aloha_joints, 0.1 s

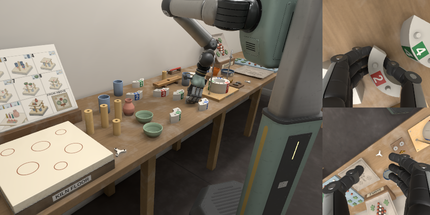R joints -28 138 27 105 -68 37 45, 501 -370 352, 0 0 -100, 0 100 0, 49, tips 0 -35 144, 23 33 146, 0 33 146, -23 33 146. L joints 95 23 -134 123 -68 -16 6, 351 222 26, 1 28 -96, 100 -3 0, 21, tips 0 20 144, 23 -16 146, 0 -19 147, -23 -15 146. Torso joints 756. Base. Camera -717 753 536, 85 -29 -44, -30 -95 5
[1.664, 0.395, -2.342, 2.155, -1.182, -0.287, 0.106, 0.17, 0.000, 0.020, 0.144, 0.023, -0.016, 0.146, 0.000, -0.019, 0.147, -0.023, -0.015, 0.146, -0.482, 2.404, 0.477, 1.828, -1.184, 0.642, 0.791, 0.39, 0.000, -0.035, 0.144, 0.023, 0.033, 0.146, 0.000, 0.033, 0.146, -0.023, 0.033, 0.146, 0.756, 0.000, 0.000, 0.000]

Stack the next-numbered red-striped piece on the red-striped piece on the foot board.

[1.665, 0.397, -2.342, 2.157, -1.182, -0.287, 0.105, 0.05, 0.000, 0.000, 0.136, 0.023, -0.007, 0.142, 0.000, -0.006, 0.142, -0.023, -0.006, 0.142, -0.482, 2.404, 0.477, 1.828, -1.184, 0.642, 0.791, 0.40, 0.000, -0.035, 0.145, 0.023, 0.033, 0.146, 0.000, 0.033, 0.146, -0.023, 0.033, 0.146, 0.756, 0.000, 0.000, 0.000]
